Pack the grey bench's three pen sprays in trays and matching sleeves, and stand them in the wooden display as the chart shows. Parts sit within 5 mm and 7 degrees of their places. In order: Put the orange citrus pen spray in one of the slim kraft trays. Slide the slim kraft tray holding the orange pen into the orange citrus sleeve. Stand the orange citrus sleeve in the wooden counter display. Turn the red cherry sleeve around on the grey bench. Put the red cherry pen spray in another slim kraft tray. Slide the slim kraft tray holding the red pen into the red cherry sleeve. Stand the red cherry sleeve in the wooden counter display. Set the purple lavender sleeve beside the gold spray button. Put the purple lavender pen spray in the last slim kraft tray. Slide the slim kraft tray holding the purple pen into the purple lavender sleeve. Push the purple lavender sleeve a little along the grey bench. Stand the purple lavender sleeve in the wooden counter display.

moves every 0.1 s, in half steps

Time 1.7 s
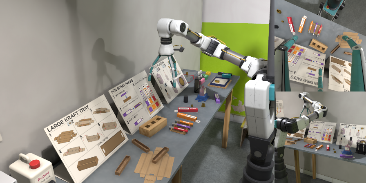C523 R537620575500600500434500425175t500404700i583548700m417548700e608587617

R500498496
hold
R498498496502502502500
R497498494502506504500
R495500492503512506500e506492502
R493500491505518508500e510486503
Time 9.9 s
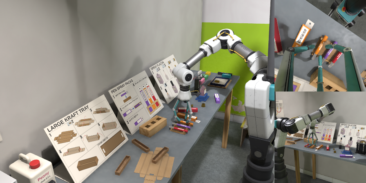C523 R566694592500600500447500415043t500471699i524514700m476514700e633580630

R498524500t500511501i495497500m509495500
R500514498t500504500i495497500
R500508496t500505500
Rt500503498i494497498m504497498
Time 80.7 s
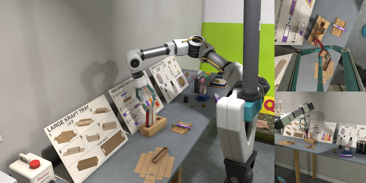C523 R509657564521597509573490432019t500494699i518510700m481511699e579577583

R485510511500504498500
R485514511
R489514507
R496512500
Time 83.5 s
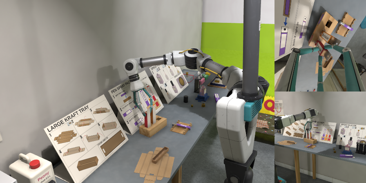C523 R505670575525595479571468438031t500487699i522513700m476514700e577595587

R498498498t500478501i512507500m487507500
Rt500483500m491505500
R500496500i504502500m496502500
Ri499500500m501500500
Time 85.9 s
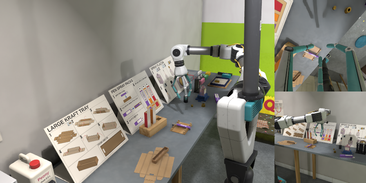C523 R572665614514598487588482456054t500467699i529517700m471517700e645595599

R611536590505488506500
R611538590505488506500
R611538590505486506500
R611538592505488506500
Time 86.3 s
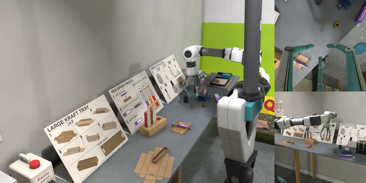C523 R591672631511599491592487463054t500467699i529517700m471517700e661600596

R611536592505488506500
R611536590505488506500
R611536590505486506500
R611536590505486506500
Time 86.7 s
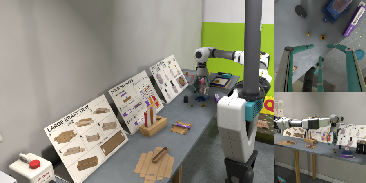C523 R610679648507600493595492470054t500467699i529517700m471517700e671606592

R613538592507488507500
R613538592507488507500
R613538590507488507500
R605534585507488507500e493502507
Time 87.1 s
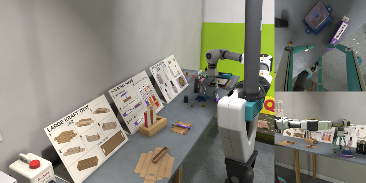C523 R628686663503600496597496476054t500467699i529517700m471517700e674608590

R600532581508490505500
R583524567508492505500
R562518549506492502500
R538510527
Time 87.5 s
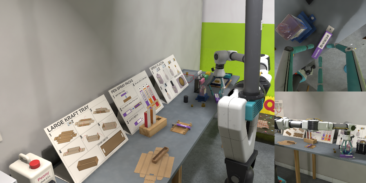C523 R644692677500600499598500482054t500467699i529517700m471517700e672609592

hold
hold
hold
hold
hold
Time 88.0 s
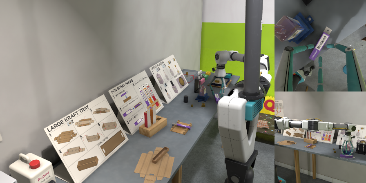C523 R645692678500600500598500482054t500467699i529517700m471517700e671609592

hold
R497496492
hold
hold
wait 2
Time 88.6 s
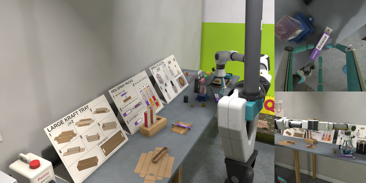C523 R645692678500600500598500482054t500467699i529517700m471517700e671609592

R499510494
R499524494
R499534494
R500532496
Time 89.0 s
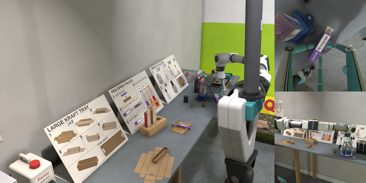C523 R644697678500600500598500482054t500467699i529517700m471517700e671610592

R500520496
R501508494
hold
hold
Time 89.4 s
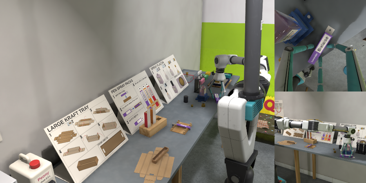C523 R644699678500600500598500482054t500467699i529517700m471517700e671611592

hold
Rt500502500i497498500m502498500
Rt500508500i492496500m507495500
Rt500501500i498499500m502499500
Rt500504499i494497498m506497498
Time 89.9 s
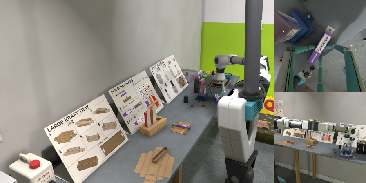C523 R644699678500600500598500482043t500472699i524514700m476514700e671611592

Rt500502500i498498500m502499500
Rt500504500i496497500m504498500
Rt500503501i497498501m502499501
Rt500500501i499499500m500499500
Rt500503499i496497499m504497499
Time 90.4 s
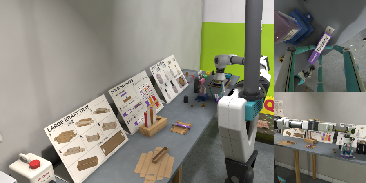C523 R644699678500600500598500482038t500473700i521512700m479513699e671611592

hold
R500492496t500506499i495497499m505497499
R499470494500502500500t500506499
R493446487500506500500i498497499m501497499
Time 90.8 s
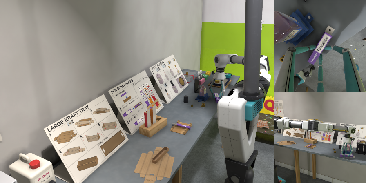C523 R644698678500600500598500482033t500475700i518512699m482512699e671610592

R467440459500528500500t500504499i499496499
R438450429500554500500
R414468402500574500500
R403482391500584500500
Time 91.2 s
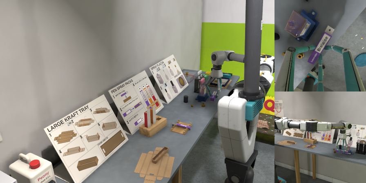C523 R635690668500600501590500457033t500474699i518512699m481512698e678610588

R398492397500592500500
R397496411498596502500i497497499m502498500
R399498431498598502500
R402498448498600502500
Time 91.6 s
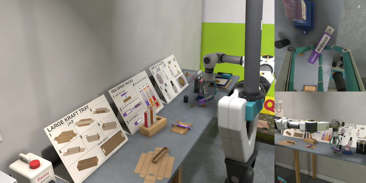C523 R615689651500600501546501411033t500474699i518512699m482512699e679610587

R405496458498600502500
R405496462498600500500e451482530
R405496462498600500500e447476530
R405494464500600500500
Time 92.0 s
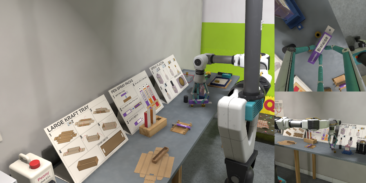C523 R598689645501600500487500401033t500474699i518512699m482512699e671607592

R407496464500600502500
R409500462500598502500
R422518467500586502500
R438538475500568500500
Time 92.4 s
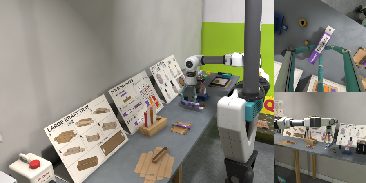C523 R583691639500600500436500423033t500474699i518512699m482512699e662605596

R463548483500542500500
R483548491i498496499m502496499
R496532496500506502500
hold
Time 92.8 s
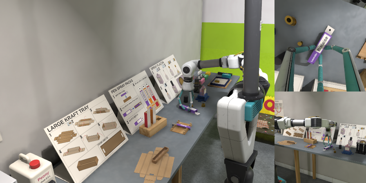C523 R580699638500600500427500432033t500474699i518512699m482511699e657606598

hold
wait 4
R502498498
hold
hold
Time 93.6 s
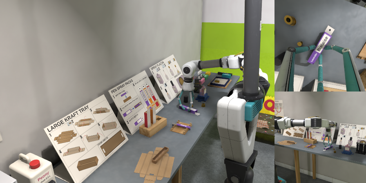C523 R580699638500600500427500432033t500474699i518512699m482511699e657606598

R500496498
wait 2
Rt500502500i499498500m501498500
R500494496t500501500i500500501m501500500
Rt500499500i501501500m499501500
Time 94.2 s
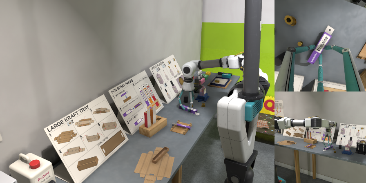C523 R580699638500600500427500432034t500474700i518512700m482512699e657606598

R500488496t500498500i502501500m498501500
R500468496t500498500i502501499m497501500
R497446490t500497500i503501500m497501500e500482500
R484432452500494500500t500495500i507503500m493503500
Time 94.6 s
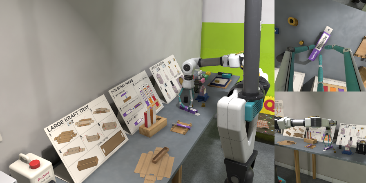C523 R580695638500600500427500432039t500471700i520513699m479513699e658605597

R467432411500488498500t500497499i507503500
R454446376500482498500
R448464357500480500500m498501500
R446490349500480500500
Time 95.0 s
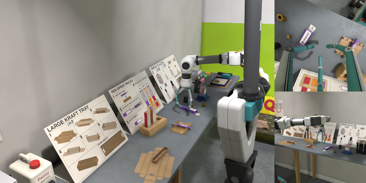C523 R572685616500600501434501425050t500468699i527516699m473516699e658602597

R446510349500480500500t500500501e465490511
R446526351498480500500e449490514
R450534359498482500500
R460532382498486500500
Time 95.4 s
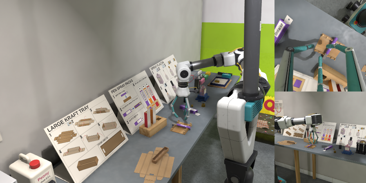C523 R562690591501600501444501417050t500468700i527516699m473516699e650600599

R469526411498488500500
R482514448
hold
hold
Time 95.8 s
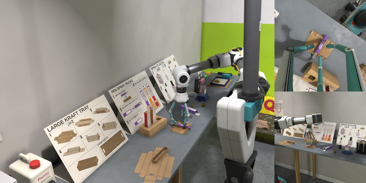C523 R559692583501600501447501415050t500468700i527516699m473516699e643600601

hold
hold
hold
hold
R500512496t500506500i496497501m504497501
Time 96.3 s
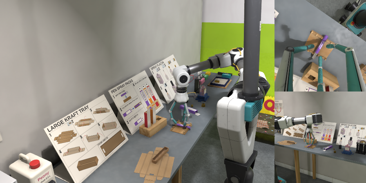C523 R559693583500600500447500415050t500468700i527516699m473516699e644600601

R500526496t500512500i491494501m509495501
R500532496t500513499i490494500m510494500
R500526498t500512500i489494500m511494500
R500516498t500504499i495497498m506497498
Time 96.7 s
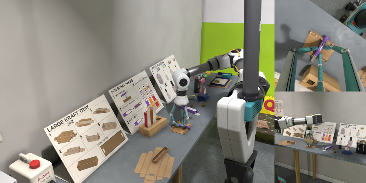C523 R559698582501600500447500415022t500483700i515509700m485509700e643602601

Rt500501500i499499500m501499500
Rt500502500i499499500m501499500
Rt500506499i495496499m505496499
hold
